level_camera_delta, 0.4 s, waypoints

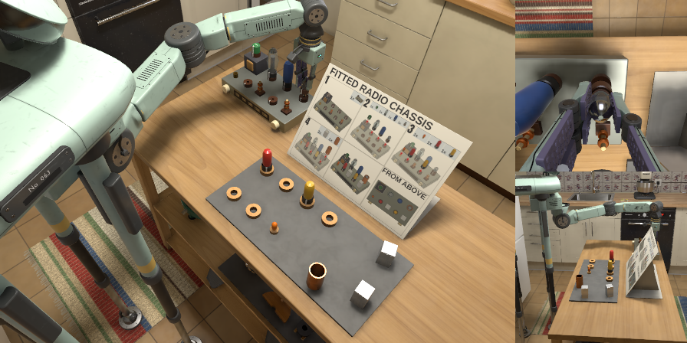R 154 787 1016, 0 100 0, 68 0 -74, 22. Base. Camera 908, 0 77 63, 100 0 0

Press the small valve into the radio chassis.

R500514500500500500490
